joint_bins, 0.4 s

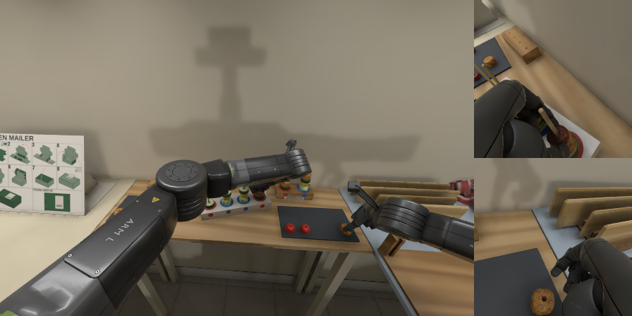R joints 88 62 -100 112 -138 65 -70, 521 -291 61, 21 27 -94, 78 -62 0, 35, tips 15 12 124, 15 81 126, 6 44 74, -10 41 66, -21 39 59. L joints 89 -7 -97 51 55 -101 145, 612 10 92, 34 -5 -94, -15 -99 0, 11, tips 15 -28 125, 15 -64 125, 6 -44 67, -10 -41 60, -21 -40 54. Torso joints 336. Base. Camera 89 11 549, 83 14 -54, 16 -99 0

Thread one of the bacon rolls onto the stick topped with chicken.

128 128 128 128 128 128 128 93 128 128 128 128 128 128 128 128 128 128 128 128 128 128 128 128 127 128 128 128 128 128 0 128 128 128 128 128 128 128 128 128 128 128 128 128 128 128 128 128 128 128
